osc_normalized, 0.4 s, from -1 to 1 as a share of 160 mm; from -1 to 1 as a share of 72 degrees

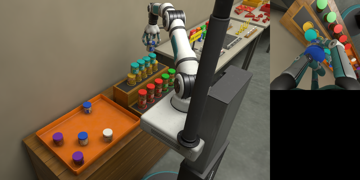R 611 -455 398, 0 0 -100, 6 100 0, 49, tips 0 28 100, 33 -12 148, 21 27 146, -21 28 146, -34 -11 148. Base. Camera -273 795 1141, 50 -62 -61, -76 -65 4

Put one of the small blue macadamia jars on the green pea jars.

[-0.003, -0.011, -0.146, -0.003, 0.000, -0.026, 0.57, 0.000, 0.000, 0.000, 0.000, 0.000, 0.000, 0.000, 0.000, 0.000, 0.000, 0.000, 0.000, 0.000, 0.000, 0.000, 0.000, 0.000, 0.000]
